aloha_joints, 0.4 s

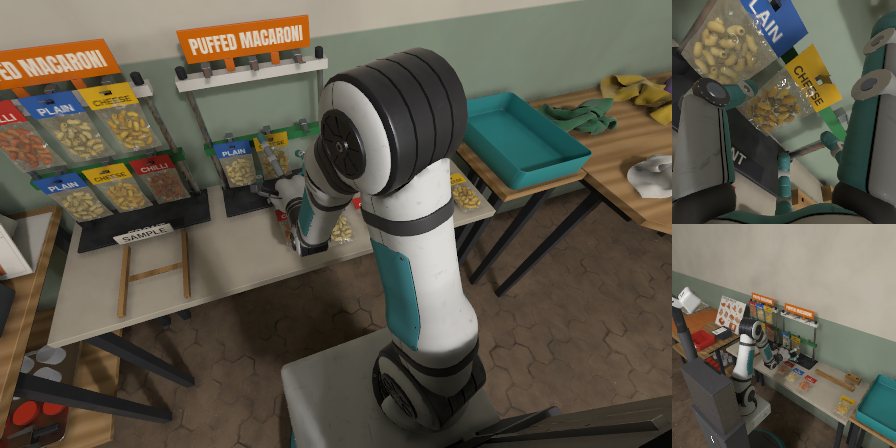R joints -16 19 141 16 -66 86, 624 97 137, 100 2 -9, 2 -100 -2, 102, tips 0 -59 147, 113 -37 129, 35 48 147, -34 48 146, -111 -36 131. Torso joints 461. Base. Camera 12 163 680, 57 -20 -79, -33 -94 0
[-0.283, 0.339, 2.462, 0.287, -1.155, 1.494, 0.65, 0.000, -0.059, 0.147, 0.113, -0.037, 0.129, 0.035, 0.048, 0.147, -0.034, 0.048, 0.146, -0.111, -0.036, 0.131, 0.461, 0.000, 0.000, 0.000]

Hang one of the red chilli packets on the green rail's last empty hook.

[-0.244, 0.108, 2.506, 0.235, -0.682, 1.544, 0.65, 0.000, -0.060, 0.146, 0.113, -0.037, 0.129, 0.035, 0.047, 0.147, -0.035, 0.048, 0.146, -0.114, -0.037, 0.128, 0.461, 0.000, 0.000, 0.000]
